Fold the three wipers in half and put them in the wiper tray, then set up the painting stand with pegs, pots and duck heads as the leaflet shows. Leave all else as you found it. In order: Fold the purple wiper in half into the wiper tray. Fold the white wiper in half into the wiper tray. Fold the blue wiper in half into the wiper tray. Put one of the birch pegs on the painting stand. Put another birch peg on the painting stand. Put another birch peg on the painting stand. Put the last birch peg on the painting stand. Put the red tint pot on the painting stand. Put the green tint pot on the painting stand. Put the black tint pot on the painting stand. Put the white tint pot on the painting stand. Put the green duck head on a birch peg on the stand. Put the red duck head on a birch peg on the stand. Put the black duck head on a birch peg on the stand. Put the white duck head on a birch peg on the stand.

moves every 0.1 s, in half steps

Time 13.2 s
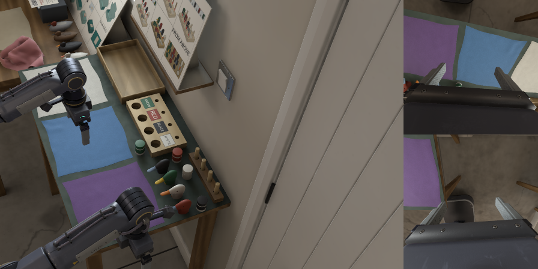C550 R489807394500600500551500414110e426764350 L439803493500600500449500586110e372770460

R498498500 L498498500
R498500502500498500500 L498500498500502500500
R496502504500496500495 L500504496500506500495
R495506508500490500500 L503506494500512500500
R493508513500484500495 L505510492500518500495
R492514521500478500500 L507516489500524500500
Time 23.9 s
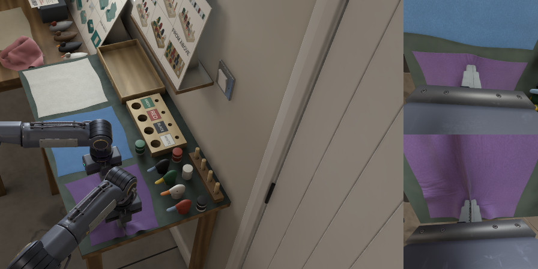C550 R476843435500600501590500543002e434777369 L459843475500600500591500542000e381779462

L500492500
L500488498500498500523
L500488498
L502494498500500500540
L504498498500500500540
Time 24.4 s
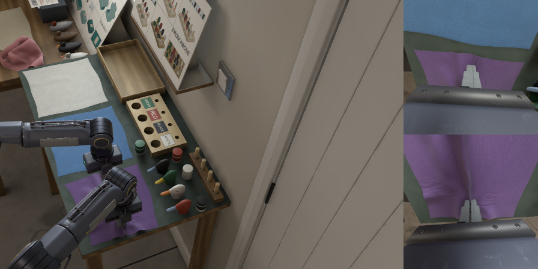C550 R476843435500600501590500543002e434776369 L459841475500600500591500542002e381779462

L504500496500500500540
L502502496500500500540
L500506498500500500531
L500508498
L500508500
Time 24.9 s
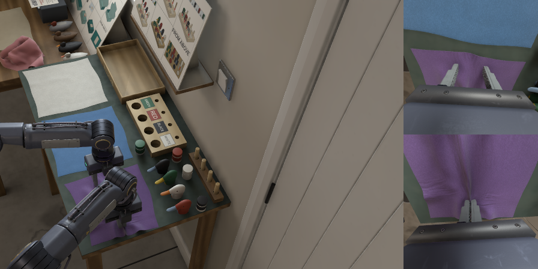C550 R476843435500600501590500543002e434776368 L460843474500600500590500543054e382780462

hold
L498502500
hold
hold
L498502500
L498504500
L498506500
hold
hold
L498508500
L498508500500500500496
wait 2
L498506500
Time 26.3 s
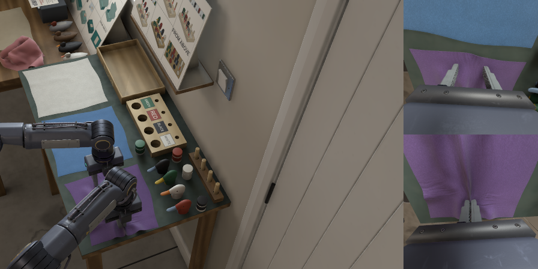C550 R476843435500600501590500543002e434776369 L460843474500600500590500543051e382780462

hold
hold
L498508500500500500496
hold
hold
L500506500
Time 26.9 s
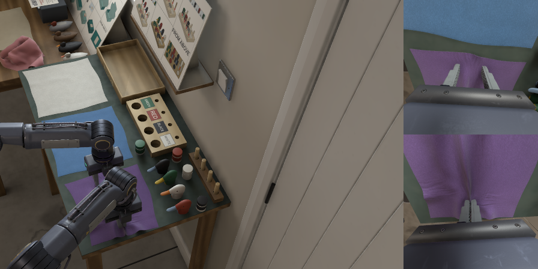C550 R476843435500600501590500543002e434777369 L460843474500600500590500543048e382780462

L500506500500500500495
hold
L498508498
hold
L498508500500500502496
hold
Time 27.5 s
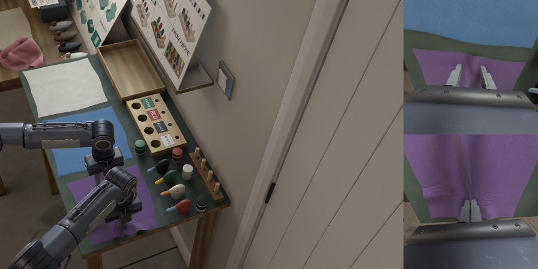C550 R476843435500600501590500543002e434777369 L460843474500600500590500543040e383780462

hold
L498506498
L498506498500500500497
hold
L498508500
hold
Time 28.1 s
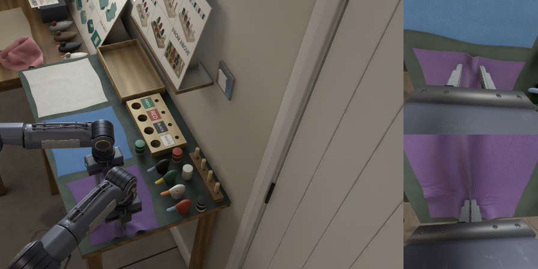C550 R476843435500600501590500543002e434777369 L460843474500600500590500543037e382780462

L498508500500500500495
hold
hold
L500506500
L500506500500500500496
L500508500
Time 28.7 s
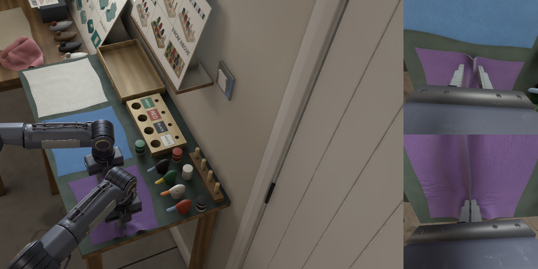C550 R476843435500600501590500543002e434777369 L460843474500600500590500543029e383780462

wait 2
L498506500500500500496
hold
L500508500
hold
L500508500500502500496
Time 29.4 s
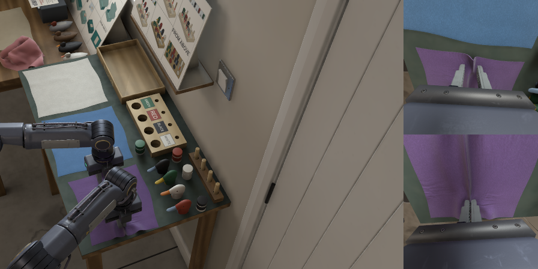C550 R476843435500600501590500543002e434777369 L460843474500600500590500543026e382780462

hold
L500506500500500500500
hold
L500508500500500500496
hold
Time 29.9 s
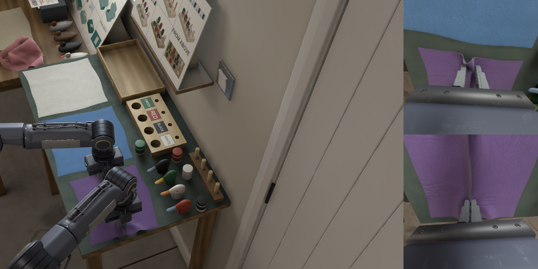C550 R476843435500600501590500543002e434777369 L460843474500600500591500542020e383780462

hold
hold
L500506500500500500495
hold
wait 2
L498508500500500500496
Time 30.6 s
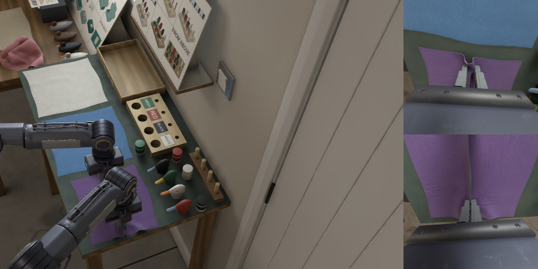C550 R476843435500600501590500543002e434777369 L460843474500600500591500542013e383780462

hold
hold
L500506500
L500506500500500500493
L498506500500500500493
L498508500500500500495
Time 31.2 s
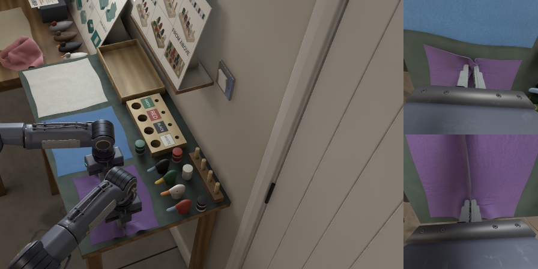C550 R476843435500600501590500543002e434777369 L460843474500600500591500542010e383780462

L500508500500500500495
L500506500500500500495
hold
L500508500
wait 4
R500502498 L500504500
